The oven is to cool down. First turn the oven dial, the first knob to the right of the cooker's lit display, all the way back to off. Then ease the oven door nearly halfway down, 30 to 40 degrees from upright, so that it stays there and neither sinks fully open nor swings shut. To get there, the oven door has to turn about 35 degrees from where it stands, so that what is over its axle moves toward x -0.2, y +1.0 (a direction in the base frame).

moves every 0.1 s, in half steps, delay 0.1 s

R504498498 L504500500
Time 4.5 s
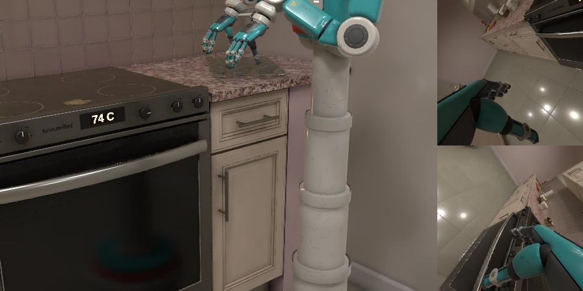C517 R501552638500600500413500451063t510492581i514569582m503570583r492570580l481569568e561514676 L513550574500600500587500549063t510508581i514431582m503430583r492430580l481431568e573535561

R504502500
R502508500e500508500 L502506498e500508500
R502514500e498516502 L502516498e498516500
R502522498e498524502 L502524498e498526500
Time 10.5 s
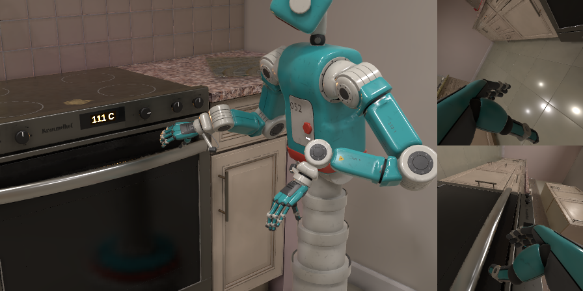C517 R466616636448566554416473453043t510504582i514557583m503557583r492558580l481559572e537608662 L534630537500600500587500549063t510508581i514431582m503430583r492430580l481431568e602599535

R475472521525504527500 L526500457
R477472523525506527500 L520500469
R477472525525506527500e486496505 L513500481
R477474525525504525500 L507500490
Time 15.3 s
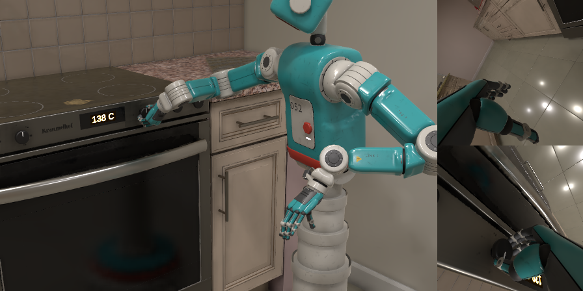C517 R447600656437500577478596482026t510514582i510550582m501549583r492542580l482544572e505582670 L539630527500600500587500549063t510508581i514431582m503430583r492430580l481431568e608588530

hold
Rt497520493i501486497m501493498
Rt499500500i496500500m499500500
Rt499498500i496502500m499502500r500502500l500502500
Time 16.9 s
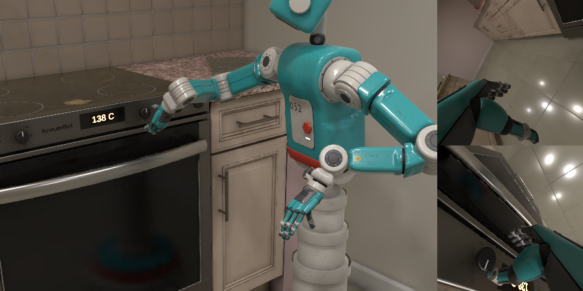C517 R453602648435515575491596473051t510501582i513561583m502561583r492561581l482562571e504584668 L539630527500600500587500549063t510508581i514431582m503430583r492430580l481431568e608588530

R513520477480494467500
R509524478480492469500
R505528482480492469500
R503528486480494469500
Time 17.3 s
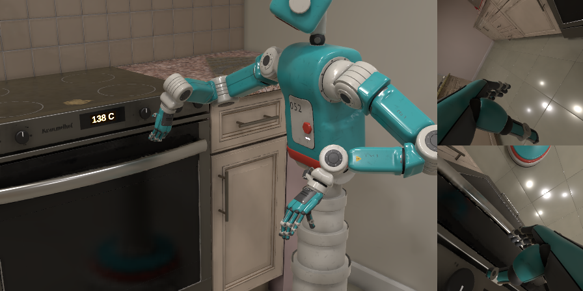C517 R454608643438540567515590460051t510501582i513561583m502561583r492561581l482562571e503586665 L539630527500600500587500549063t510508581i514431582m503430583r492430580l481431568e608588530

R501532488480494469500
R496536492480492469500
R492538496478492471500
R490540499480494471500
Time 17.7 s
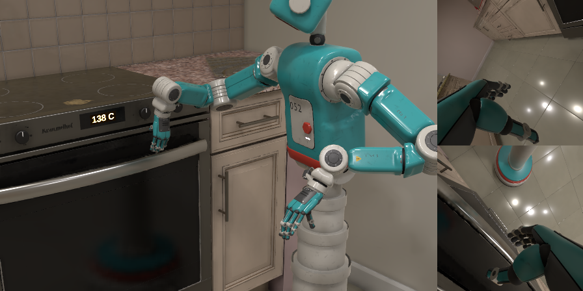C517 R454616640447563556537577448051t510501582i513561583m502561583r492561581l482562571e502588662 L539630527500600500587500549063t510508581i514431582m503430583r492430580l481431568e608588530

R488544503480494469500
R483548509483494473500
R481554515487496481500
R483550517493498490500
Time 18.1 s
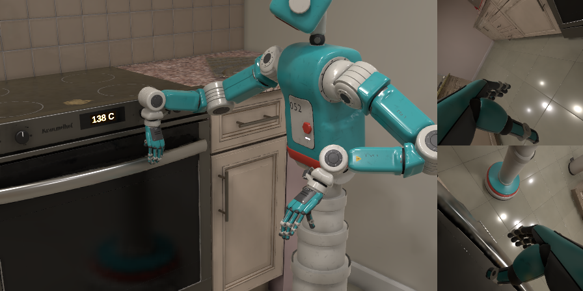C517 R451626641459580544553560440051t510501582i513561583m502561583r492561581l482562571e500590658 L539630527500600500587500549063t510508581i514431582m503430583r492430580l481431568e608588530

R485540515
R489530513
R493520510
R498510506
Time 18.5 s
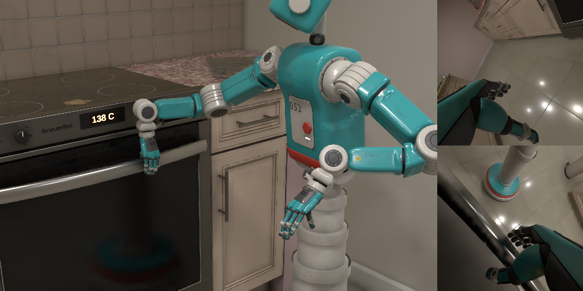C517 R447635644462582542555557439051t510501582i513561583m502561583r492561581l482562571e498590653 L539630527500600500587500549063t510508581i514431582m503430583r492430580l481431568e609588530

hold
hold
hold
Rt500514500i500487500m500488500r500489500l500484501
hold
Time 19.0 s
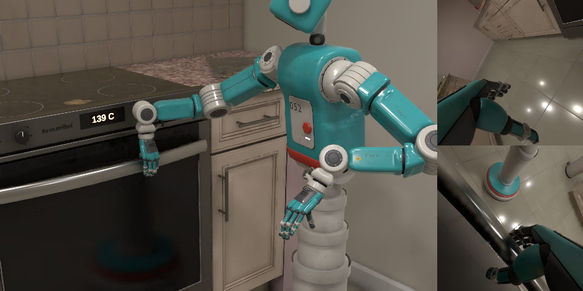C517 R447635645461582542555557439050t510501582i513560583m502561583r492561581l482561571e498590653 L539630527500600500587500549063t510508581i514431582m503430583r492430580l481431568e609588530

Rt500512500i500488500m500488500r500489499l500487500
Rt500498500i500488500m501487500r500487499l500494500
R502498500t500507499i500497499m501499499r500494500l500499500
Rt502524494i500491497m500498498r500498499l501499500
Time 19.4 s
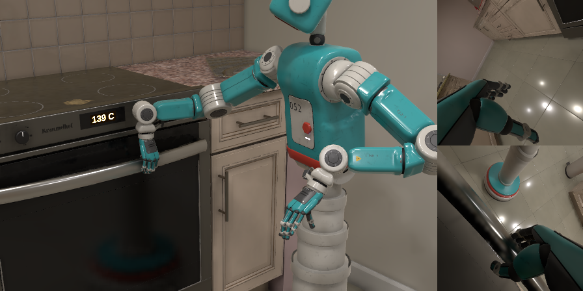C517 R447636644462582542555557439029t510508582i514546584m503546584r491547581l482546572e498590653 L539630527500600500587500549063t510508581i514431582m503430583r492430580l481431568e609588530

Rt504538484i500485494m500495496r501495498l500498500
Rt504537482i500481493m500491496r501493498
Rt504537481i499478492m500488496r501493498
Ri498478491l500496499
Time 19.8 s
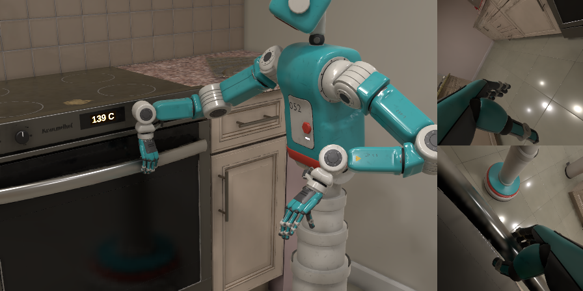C517 R447636645462582542556557439024t511513582i516547583m503548582r492548580l482548572e497590652 L539630528500600500587500549063t510508581i514431582m503430583r492430580l481431568e609588530

hold
hold
R508498498502500502500
R512498493
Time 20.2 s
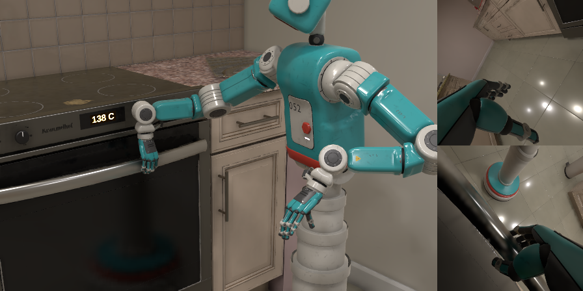C517 R446636645461582542555557439024t511513582i520546583m502547582r492548580l482548572e497590652 L539630528500600500587500549063t510508581i514431582m503430583r492430580l481431568e609588530

R517498485504500502500i493478490r500495499l501496500
R525500477
R534502468506500502500t504539480i495481491m501492497
R538504460508500504500i497482492m501491496r500496499l499498500
